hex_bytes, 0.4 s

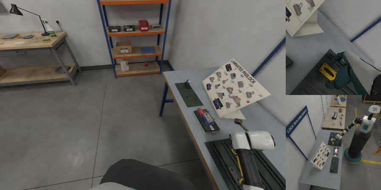R 584 649 214, 0 100 1, 96 0 29, 68, tips 15 5 125, 24 88 126, 7 88 125, -10 40 66, -21 39 60. Base. Camera 691, 0 73 69, 100 0 0

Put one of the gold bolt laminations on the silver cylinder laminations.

8017F981C7E88029904B7800800800800800800800800800800800800800800800800800800
